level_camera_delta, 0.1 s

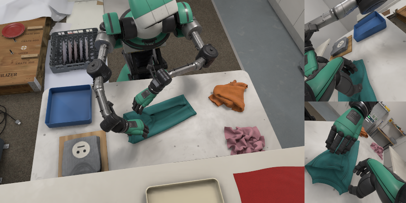R -60 1016 464, 0 100 -1, 94 0 33, 40, tips 15 20 124, 21 74 125, 4 74 125, -12 75 122, -28 77 109. L -34 1018 614, 0 100 1, 88 0 47, 40, tips 15 -19 124, 21 -74 126, 4 -74 126, -13 -75 122, -28 -77 110. Base. Camera 1093, 1 85 53, 100 -2 0

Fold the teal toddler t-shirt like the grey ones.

R501503497500502500499t500500500i500500500m500500500r500500500l500500500 L477500495500499499501t500499500i500500500m500500500r500500500l500501500 B500500500
